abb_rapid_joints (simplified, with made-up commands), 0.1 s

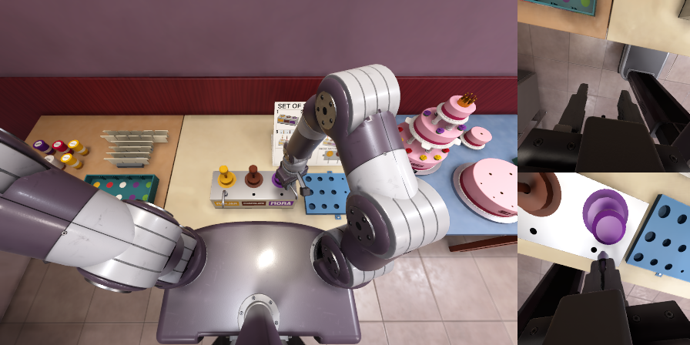R joints -18 10 45 111 -3 14 -10, 323 -107 187, 0 -1 -100, 50 -86 1, 8. L joints 71 -11 30 125 0 36 -70, 139 416 320, 0 -1 -100, 1 -100 1, 45. Torso joints 843. Base. Head 0 62. Camera 5 1 880, 47 0 -88, 0 -100 0
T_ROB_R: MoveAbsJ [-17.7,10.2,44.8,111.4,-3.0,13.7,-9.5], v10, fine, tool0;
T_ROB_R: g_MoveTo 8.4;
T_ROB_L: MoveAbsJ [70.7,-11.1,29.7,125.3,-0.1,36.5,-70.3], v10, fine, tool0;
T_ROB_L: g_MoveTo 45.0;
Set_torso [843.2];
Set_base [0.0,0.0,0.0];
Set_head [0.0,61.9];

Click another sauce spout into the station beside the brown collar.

T_ROB_R: MoveAbsJ [-27.5,10.8,42.7,109.6,-0.8,17.0,8.1], v400, fine, tool0;
T_ROB_R: g_MoveTo 0.4;
T_ROB_L: MoveAbsJ [70.8,-11.0,29.7,125.2,0.0,36.5,-70.5], v10, fine, tool0;
Set_base [0.1,-0.2,0.0];
